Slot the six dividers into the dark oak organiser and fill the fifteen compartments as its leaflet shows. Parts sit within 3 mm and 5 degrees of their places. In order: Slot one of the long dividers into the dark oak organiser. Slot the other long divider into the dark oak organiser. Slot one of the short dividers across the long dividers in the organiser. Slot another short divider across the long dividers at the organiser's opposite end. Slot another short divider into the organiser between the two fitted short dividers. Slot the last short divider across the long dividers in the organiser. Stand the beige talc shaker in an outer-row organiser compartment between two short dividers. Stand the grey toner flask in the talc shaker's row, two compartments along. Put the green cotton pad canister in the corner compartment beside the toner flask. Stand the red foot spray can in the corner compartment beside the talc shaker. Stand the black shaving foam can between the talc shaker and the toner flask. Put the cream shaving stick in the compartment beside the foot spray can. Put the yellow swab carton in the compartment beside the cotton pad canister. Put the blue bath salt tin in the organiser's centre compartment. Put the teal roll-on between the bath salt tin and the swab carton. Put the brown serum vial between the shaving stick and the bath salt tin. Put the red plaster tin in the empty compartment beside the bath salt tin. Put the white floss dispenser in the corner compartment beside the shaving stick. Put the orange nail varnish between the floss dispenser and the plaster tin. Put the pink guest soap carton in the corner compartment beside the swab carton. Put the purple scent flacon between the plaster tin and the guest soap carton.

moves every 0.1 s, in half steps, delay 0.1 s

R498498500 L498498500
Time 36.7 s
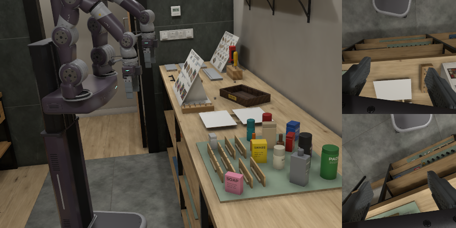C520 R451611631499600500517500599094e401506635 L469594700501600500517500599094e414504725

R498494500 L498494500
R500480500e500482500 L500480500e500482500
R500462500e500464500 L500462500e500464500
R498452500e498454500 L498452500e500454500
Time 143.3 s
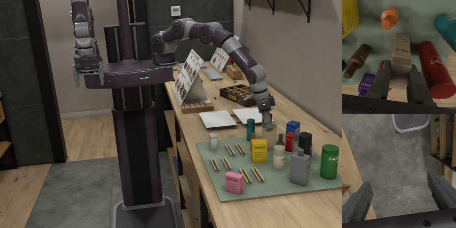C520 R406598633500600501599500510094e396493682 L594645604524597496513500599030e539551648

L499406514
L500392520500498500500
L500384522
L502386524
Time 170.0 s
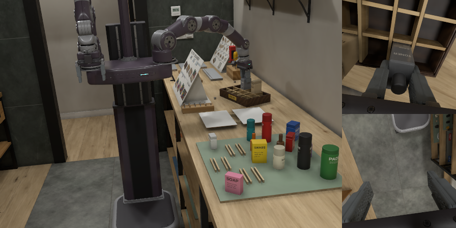C520 R404598651500600501599500510094e394493699 L607650796511599506457499590036e551556761

hold
L500500498502500500540
hold
hold
hold
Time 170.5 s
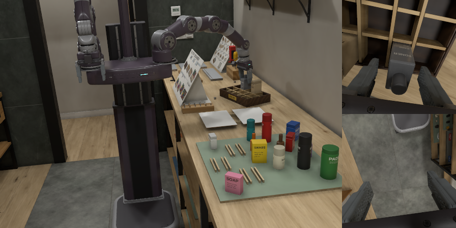C520 R405598651500600501599500510094e394493699 L608650796511599507457499590076e552556761

hold
hold
L486472488
L473448476
L460430461
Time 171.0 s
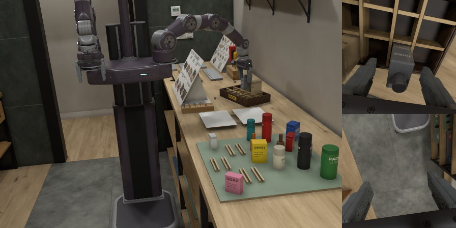C520 R405598651500600501599500510094e394493699 L605645794511599507457499590076e550549759

L454430448
L455450435
L466482425
L488508413
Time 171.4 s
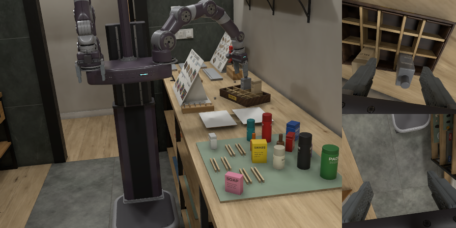C520 R404598651500600501599500510094e394493699 L597636781512599507457499590076e545533752

L508522403
L528526401
L543528405
L547532416
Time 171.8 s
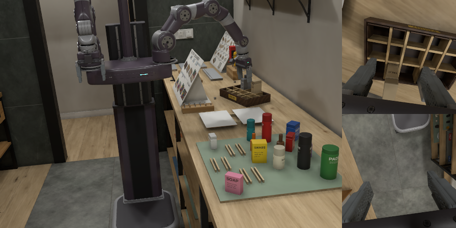C520 R405598651500600501599500510094e394493699 L603641761511599507457498590076e550535741

L546536428
L533538449
L519534470
L506520487
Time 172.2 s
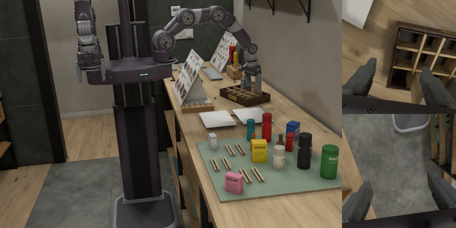C520 R405598651500600501599500510094e394493699 L611649750511599507457498590076e556544735

hold
hold
hold
hold
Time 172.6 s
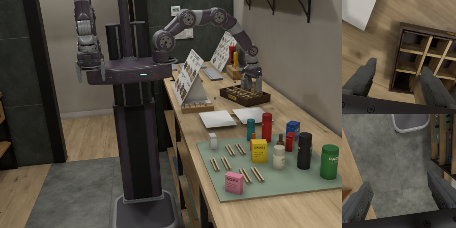C520 R404598651500600501599500510094e394493699 L611650749511599507457499590076e556544735

hold
L500498500
hold
hold
L498498500
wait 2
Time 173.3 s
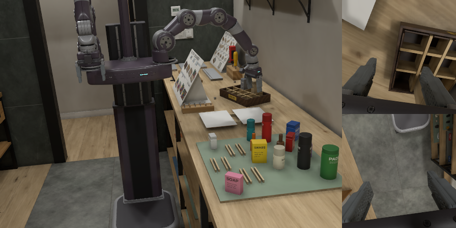C520 R405598651500600501599500510094e394493699 L611650749511599507457499590076e556545735

B502500500
B509500500
B518500500
B528500500
B537500500
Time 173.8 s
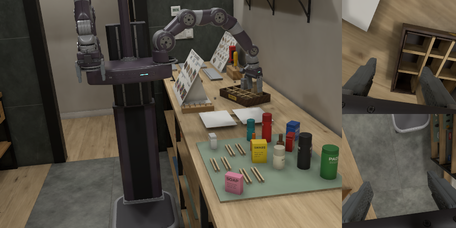C520 R405598647500600500599500510094e395493692 L611650745511599506457499590076e557545728

B546500501
B553500501
B559500501
B564500500
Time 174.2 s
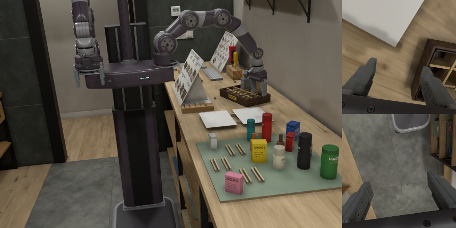C520 R407598625500600501599500511094e398493670 L614650724511599506457499590076e559545707

B568500500
B570500501
B570501501
B569501500
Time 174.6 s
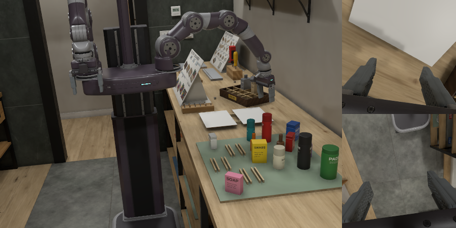C520 R411598596500600501599500511094e401493641 L617650696511599507456499590076e563545678

B568500500
B565500501
B559500501
B554500500
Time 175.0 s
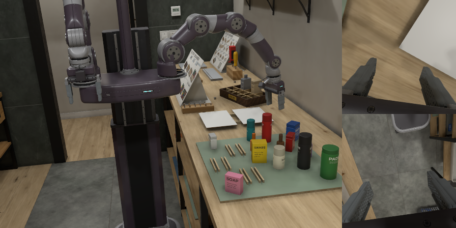C520 R414598568500600501599500511094e404493614 L620650668511599507456499590076e566545650

B546500500
B538500501
B529500501
B519500500
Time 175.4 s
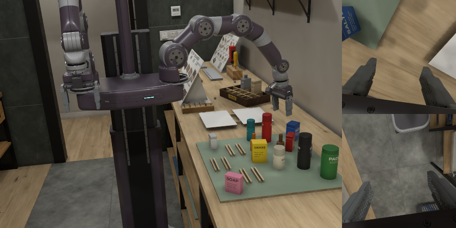C520 R416598549500600501599500511094e406493597 L622650649511599507456499590076e567545634

B509500500
hold
hold
hold
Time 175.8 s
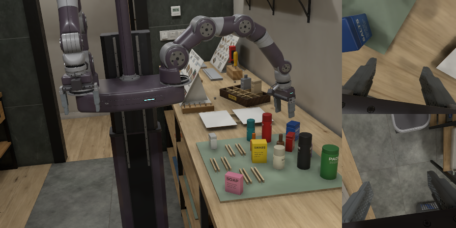C520 R417598546500600501599500511094e406493595 L622650646511599507456499590076e568545632

hold
hold
L499474482500504500500
L500450465500508500500
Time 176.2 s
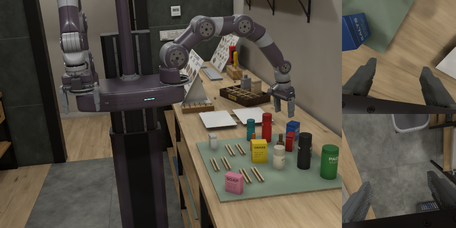C520 R417598546500600501599500511094e406493595 L622650646511599507456499590076e567543631

L504440440502514498500
L505446416502520498500
L506458399500526498500
L507468393500530498500
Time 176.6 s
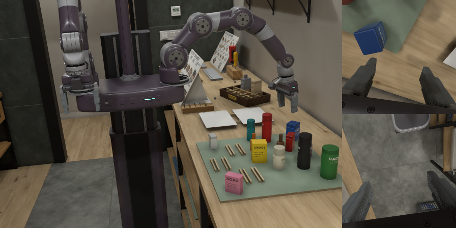C520 R416598546500600501599500511094e406493595 L623639632513599506468498595076e565534621

L507474391499534496500
L507474391499536496500
L507474389499536496500
L507474389497536496500
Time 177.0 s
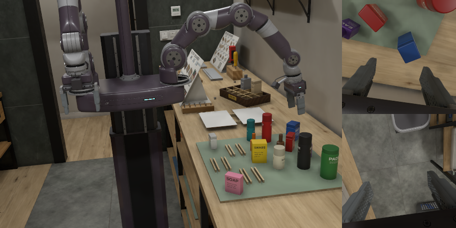C520 R417598546500600501599500511094e406493595 L625633609517599503492498600076e563531609

L507474389497538496500
L507474391497538496500
L507474391497538496500
L507478389497538496500
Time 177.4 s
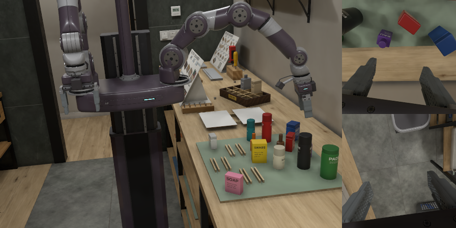C520 R417598546500600501599500511094e406493595 L627628585519598497519499598076e562531599

L506484387497536496500
L506494387497536496500
L506500387497536496500
L507506389495532497500
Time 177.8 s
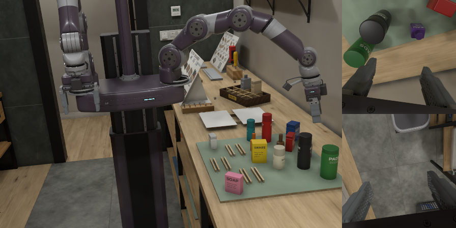C520 R417598546500600501599500511094e406493595 L629626561520598492544499590076e562537588

L506514395495528497500
L504522408495524497500
L503530435497516496500
L502530463498510498500
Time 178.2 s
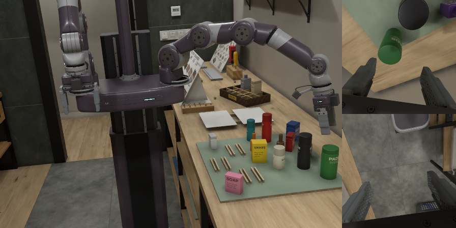C520 R417598546500600501599500511094e406493595 L630630540519597486561499579076e564549579

L499518484
hold
L498498502
hold
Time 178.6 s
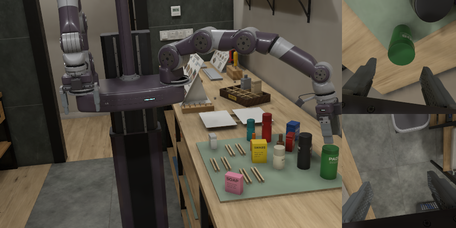C520 R417598546500600501599500511094e406493595 L631633537519597485563499578076e564552578

L498500502
L497512505500500498500
L495526509
L495538509
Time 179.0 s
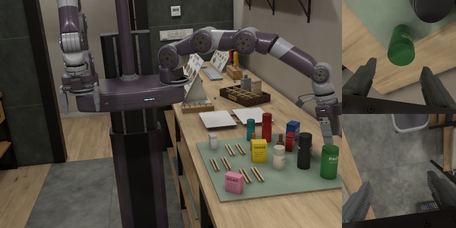C520 R417598546500600501599500511094e406493595 L631636537520597485563499578076e564553578

L497542507498500498500
L497540505
L496534503
L496526501500500500500
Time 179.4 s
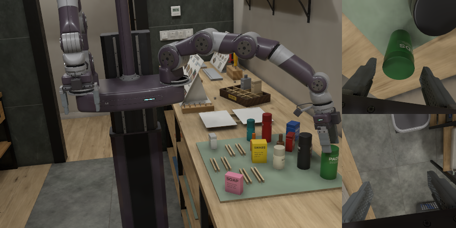C520 R417598546500600501599500511094e406493595 L630645538520597484563500578076e565558578

L498516500
L498506502
L498500502
hold
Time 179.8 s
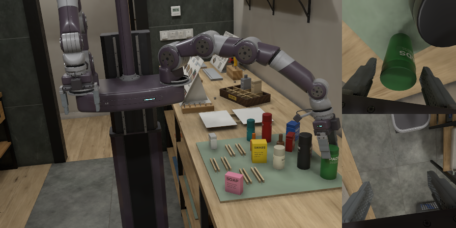C520 R417598546500600501599500511094e406493595 L630648538520597484563500578076e565561577

hold
hold
hold
L496496503
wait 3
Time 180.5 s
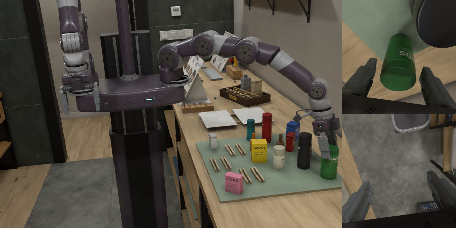C520 R417598546500600501599500511094e406493595 L630648538520597484563500578076e565560577

L496496503500500500476
hold
hold
L498498502
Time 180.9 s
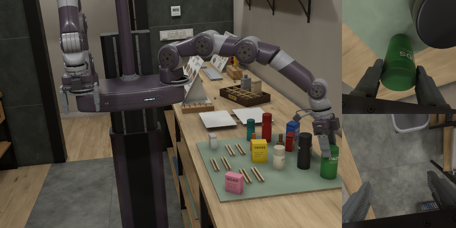C520 R417598546500600501599500511094e406493595 L630648538520597484563499578055e565560578

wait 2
L501474506500500500504
L507448515
L516430536
L520428557
